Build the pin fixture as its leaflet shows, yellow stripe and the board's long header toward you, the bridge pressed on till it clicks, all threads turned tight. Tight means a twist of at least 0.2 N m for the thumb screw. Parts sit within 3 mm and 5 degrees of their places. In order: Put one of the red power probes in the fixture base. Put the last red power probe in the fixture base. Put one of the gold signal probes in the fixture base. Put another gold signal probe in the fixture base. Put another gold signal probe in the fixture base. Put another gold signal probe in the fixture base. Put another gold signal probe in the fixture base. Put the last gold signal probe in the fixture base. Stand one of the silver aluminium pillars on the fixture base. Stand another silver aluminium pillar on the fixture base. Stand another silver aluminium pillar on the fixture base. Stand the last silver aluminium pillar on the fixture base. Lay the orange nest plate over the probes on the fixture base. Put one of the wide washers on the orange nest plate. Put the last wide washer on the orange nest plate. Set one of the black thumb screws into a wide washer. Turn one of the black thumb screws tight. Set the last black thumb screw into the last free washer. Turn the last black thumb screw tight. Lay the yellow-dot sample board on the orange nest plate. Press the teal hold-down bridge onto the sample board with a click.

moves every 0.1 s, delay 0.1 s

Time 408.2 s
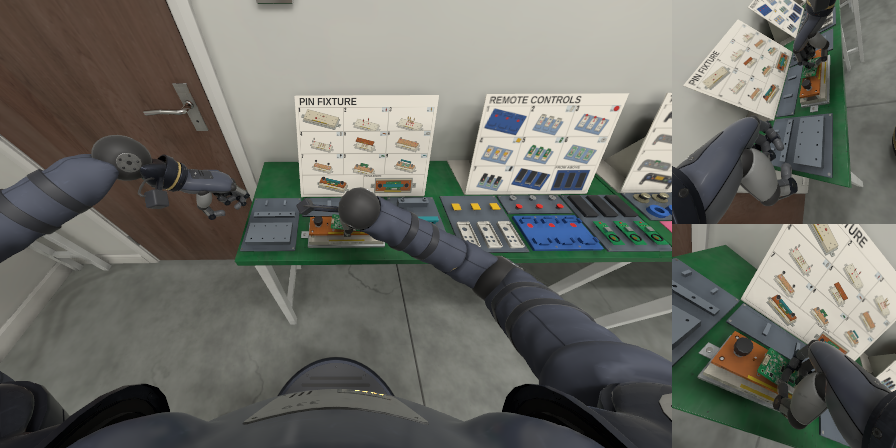C552 R506622341499600500509500600000t518535607i519553609m506545563r490543556l478542551e576604295 L432606341501600500419501442012t518472606i517434608m507457574r490460566l479461559e365564265 E500552

hold
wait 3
R500500500497495498500
R499500501495490496500e503491507
R500501502497492497500
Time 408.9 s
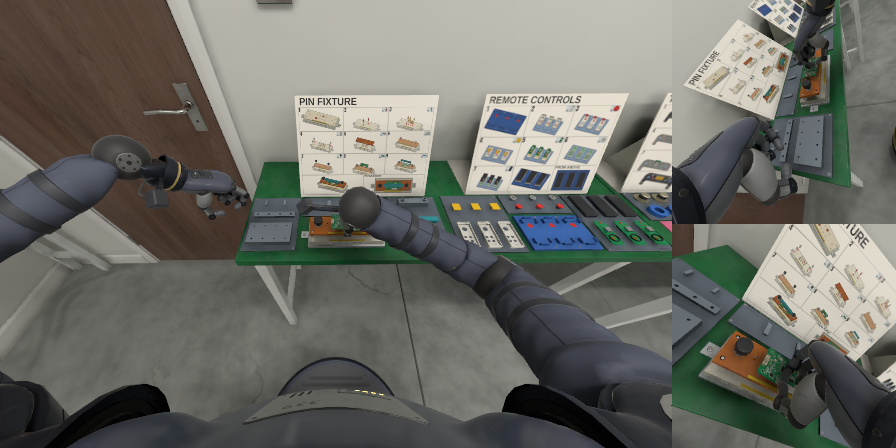C552 R505622341501600497504503600000t518535607i519553609m506545563r490543556l478542551e577602297 L432606341501600500419501442012t518472606i517434608m507457574r490460566l479461559e365565265 E500552

R500502501499497499500
R500503499
R500503499i501494495
R500503500
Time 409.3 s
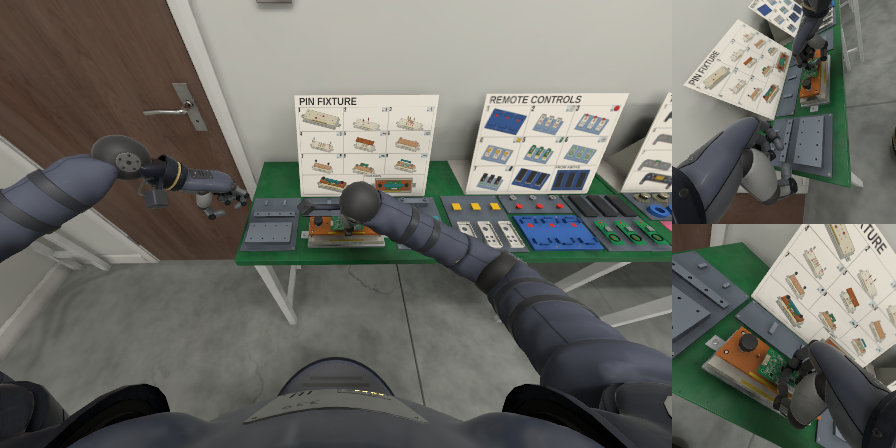C552 R505623341503600495499505600000t518535607i519553609m506545563r490543556l478542551e577602297 L432606341501600500419501442012t518472606i517434608m507457574r490460566l479461559e365564265 E500552

R500503500
R500502500
R500502500
hold
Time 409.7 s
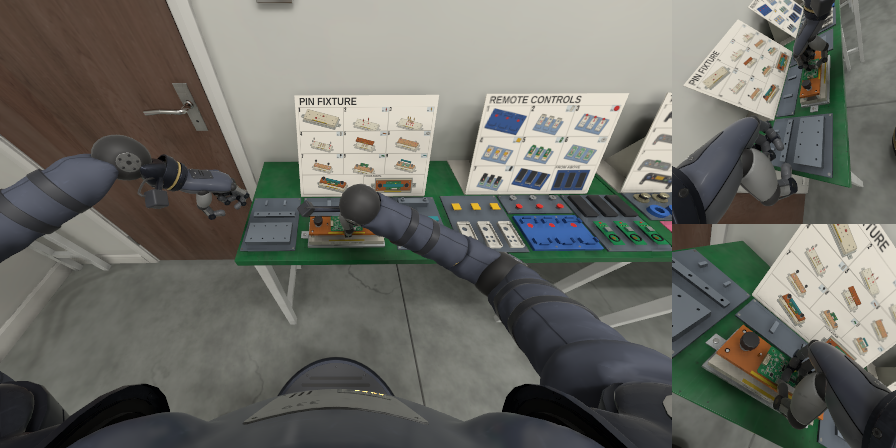C552 R505625341503600495499505600000t518535607i519553608m506545563r490543556l478542551e577602296 L432606341501600500419501442012t518472606i517434608m507457574r490460566l479461559e365564265 E500552

hold
hold
R500498500
R500496500
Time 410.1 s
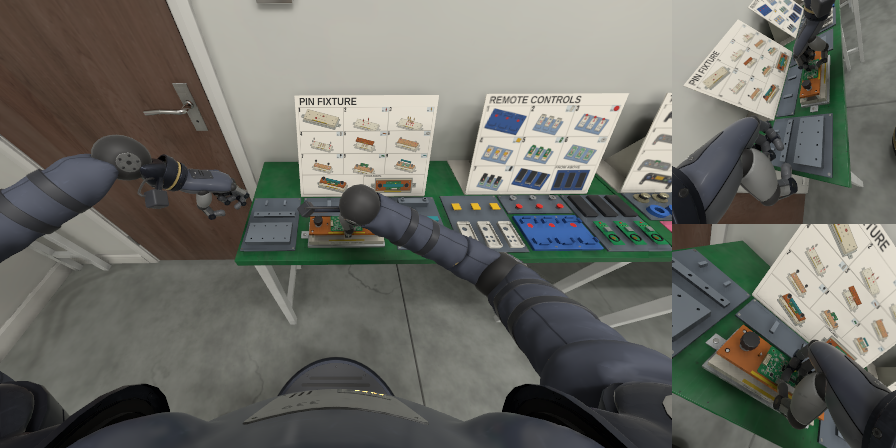C552 R505625341503600495499505600000t518535607i519553608m506545563r490543556l478542551e577602296 L432606341501600500419501442012t518472606i517434608m507457574r490460566l479461559e365564265 E500552

R500495500
R500495499
R500496500
R500497500
